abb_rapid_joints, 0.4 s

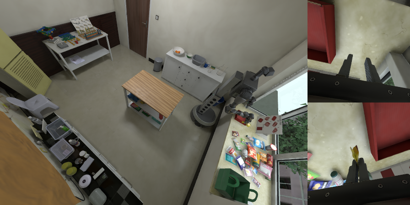R joints 2 -3 -13 103 1 -84 15, 488 -148 740, 36 11 -93, 4 99 14, 4. L joints 1 2 -15 106 39 -89 -24, 462 236 738, 30 -2 -95, -1 100 -3, 32. Torso joints 771. Base. Camera -522 -1715 2180, -24 50 -83, 80 59 12
T_ROB_R: MoveAbsJ [2.0,-2.7,-12.5,102.9,1.1,-83.6,14.7], vmax, fine, tool0;
T_ROB_R: g_MoveTo 4.3;
T_ROB_L: MoveAbsJ [1.2,2.4,-14.6,106.2,39.4,-89.0,-23.9], vmax, fine, tool0;
T_ROB_L: g_MoveTo 32.0;
Set_torso [771.5];
Set_base [0.0,0.0,0.0];

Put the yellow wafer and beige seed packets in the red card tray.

T_ROB_R: MoveAbsJ [5.5,-4.3,-29.9,94.5,4.7,-80.9,24.4], vmax, fine, tool0;
T_ROB_R: g_MoveTo 5.4;
T_ROB_L: MoveAbsJ [1.3,2.3,-14.5,106.0,39.4,-89.0,-24.0], vmax, fine, tool0;
Set_base [0.1,0.0,0.0];
